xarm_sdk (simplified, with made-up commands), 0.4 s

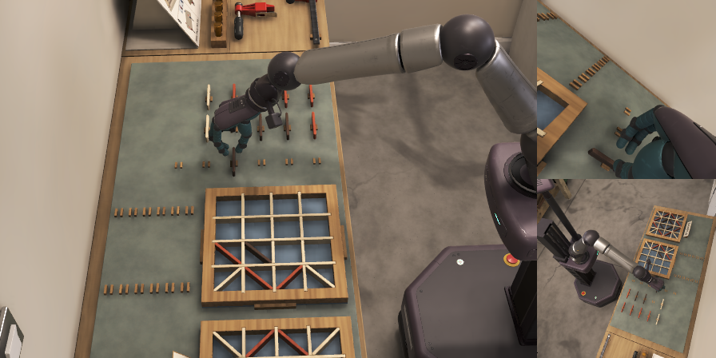R 724 -67 67, 3 0 -100, 100 0 3, 13, tips 15 33 125, 24 61 125, 6 61 125, -10 40 66, -21 39 60. Base. Camera 658 1020 1254, -1 -64 -77, -100 3 -2
arm.set_servo_cartesian([723.7, -67.1, 67.4, 178.2, -0.1, 89.9])
arm.set_gripper_position(116)
arm.move_thumb(15.2, 33.0, 124.7)
arm.move_index(23.5, 61.0, 125.0)
arm.move_middle(5.7, 61.2, 125.2)
arm.move_ring(-9.8, 40.1, 66.3)
arm.move_little(-21.4, 38.7, 59.8)
base.move(0.0, 0.0, 0.0)

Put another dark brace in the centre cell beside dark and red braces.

arm.set_servo_cartesian([722.6, -66.4, 54.3, 178.2, -0.1, 89.9])
arm.set_gripper_position(115)
arm.move_thumb(15.1, 33.1, 124.7)
arm.move_index(23.6, 61.1, 125.0)
arm.move_ring(-9.9, 40.2, 65.7)
arm.move_little(-21.2, 38.7, 59.9)
base.move(0.1, 0.1, 0.0)
